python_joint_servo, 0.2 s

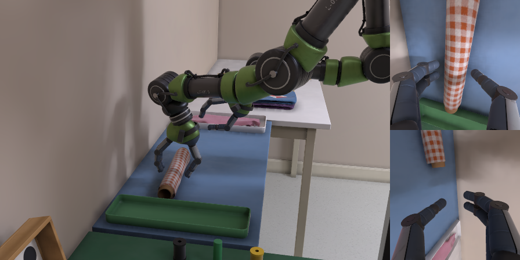R joints -1 -18 110 0 -75 -2, 491 -213 896, 84 3 -54, 54 2 84, 32, tips 0 -25 145, 12 24 147, -12 24 146. L joints -23 26 55 12 -105 27, 545 11 820, 21 1 -98, -98 -5 -21, 60, tips 0 39 145, 12 -38 147, -12 -37 147. Torso joints 729. Base. Camera 260 1140 1365, 19 -92 -34, -98 -20 1
right.servo_j([-0.011, -0.322, 1.927, 0.007, -1.306, -0.029])
right.gripper.move(0.032)
right.move_thumb(0.000, -0.025, 0.145)
right.move_index(0.012, 0.024, 0.147)
right.move_middle(-0.012, 0.024, 0.146)
left.servo_j([-0.403, 0.448, 0.953, 0.217, -1.836, 0.465])
left.gripper.move(0.060)
left.move_thumb(0.000, 0.039, 0.145)
left.move_index(0.012, -0.038, 0.147)
left.move_middle(-0.012, -0.037, 0.147)
torso.move(0.729)
base.move(0.000, 0.000, 0.000)

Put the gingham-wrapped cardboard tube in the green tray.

right.servo_j([-0.011, -0.323, 1.929, 0.007, -1.305, -0.030])
right.move_index(0.012, 0.025, 0.147)
left.servo_j([-0.401, 0.471, 0.879, 0.215, -1.787, 0.452])
left.move_index(0.012, -0.038, 0.146)
